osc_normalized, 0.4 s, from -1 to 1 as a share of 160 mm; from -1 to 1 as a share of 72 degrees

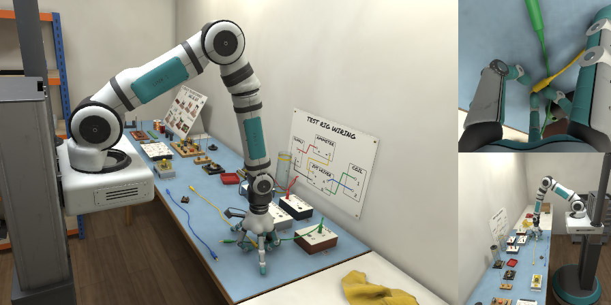R 495 -118 1, 6 -1 -100, 99 -11 6, 28, tips 0 -22 133, 112 -36 130, 13 18 132, -13 17 132, -111 -36 131. Base. Camera -39 -802 665, 47 80 -36, 87 -48 7

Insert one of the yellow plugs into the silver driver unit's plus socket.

[0.001, 0.000, 0.004, 0.000, 0.001, -0.007, 0.81, 0.000, 0.048, 0.003, -0.010, -0.003, 0.010, -0.027, -0.037, 0.000, 0.028, -0.037, 0.000, 0.000, 0.000, 0.000, 0.000, 0.000, 0.000]
